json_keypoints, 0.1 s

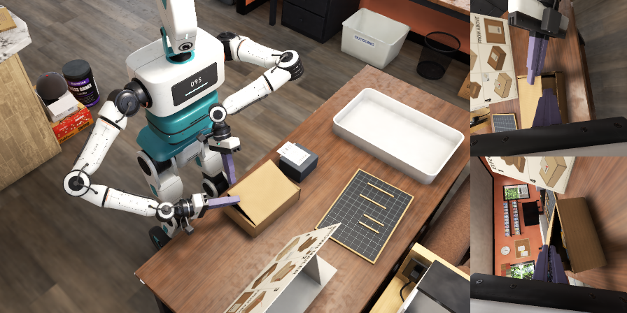R 461 -99 115, 40 90 -17, -32 -3 -95, 4. L 399 -61 138, 50 -20 -84, -87 -8 -49, 0. Base. Camera 1129 -709 1408, -48 44 -76, 68 74 0
{"right": {"points": [412.9, -206.8, 134.8, 465.3, -98.5, 126.1, 457.6, -99.3, 103.1]}, "left": {"points": [339.3, -37.5, 239.4, 390.5, -62.0, 133.2, 407.8, -60.5, 143.0]}, "base": [0.0, 0.0, 0.000]}

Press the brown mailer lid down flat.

{"right": {"points": [412.9, -206.4, 132.8, 464.3, -98.0, 122.4, 458.1, -98.8, 103.4]}, "left": {"points": [371.8, -19.7, 265.2, 409.2, -45.2, 153.6, 427.6, -43.6, 161.2]}}
